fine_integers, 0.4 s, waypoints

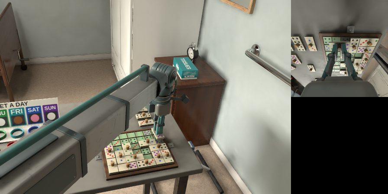R 261 -716 862, 0 0 -100, -90 43 0, 11. Base. Camera -230 -140 1485, 59 -60 -54, -69 -72 4
26067,-71608,86247,-16749,26545,9,1058,0,0,0

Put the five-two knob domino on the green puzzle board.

25493,-71709,85672,-16000,27020,23,673,6,15,-2
